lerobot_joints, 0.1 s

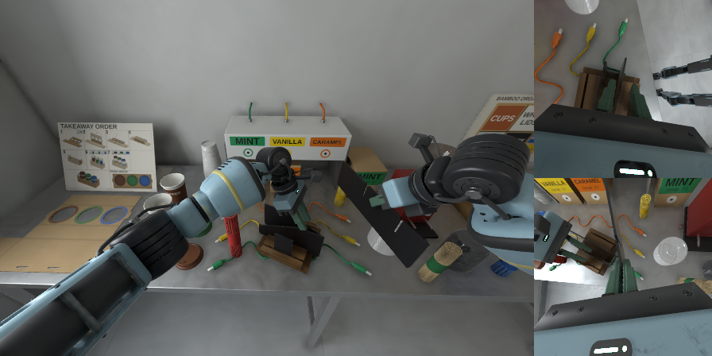R joints 63 49 -31 129 -122 100 40, 467 -247 283, 55 15 -82, 26 -97 0, 4. L joints 81 -3 -59 57 -100 88 -64, 511 -98 153, -21 -45 -87, -91 42 0, 26. Torso joints 490. Base. Head 1 38. Camera 136 2 606, 79 2 -62, 2 -100 0
{"right_j1.pos": 63.3, "right_j2.pos": 49.4, "right_j3.pos": -31.3, "right_j4.pos": 129.1, "right_j5.pos": -121.7, "right_j6.pos": 99.6, "right_j7.pos": 39.6, "right_grip.pos": 3, "left_j1.pos": 80.7, "left_j2.pos": -2.6, "left_j3.pos": -59.5, "left_j4.pos": 56.8, "left_j5.pos": -100.5, "left_j6.pos": 87.8, "left_j7.pos": -63.6, "left_grip.pos": 24, "t1.pos": 490.3, "forward.pos": 0.0, "left.pos": 0.0, "turn_left.pos": 0.0, "pan.pos": 1.2, "tilt.pos": 38.1}

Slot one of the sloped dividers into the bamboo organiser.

{"right_j1.pos": 63.3, "right_j2.pos": 49.4, "right_j3.pos": -31.3, "right_j4.pos": 129.2, "right_j5.pos": -121.7, "right_j6.pos": 99.6, "right_j7.pos": 39.6, "right_grip.pos": 3, "left_j1.pos": 79.7, "left_j2.pos": -3.2, "left_j3.pos": -60.6, "left_j4.pos": 54.8, "left_j5.pos": -101.4, "left_j6.pos": 86.0, "left_j7.pos": -65.3, "left_grip.pos": 17, "t1.pos": 490.2, "forward.pos": 0.0, "left.pos": -0.1, "turn_left.pos": 0.0, "pan.pos": 1.2, "tilt.pos": 38.1}
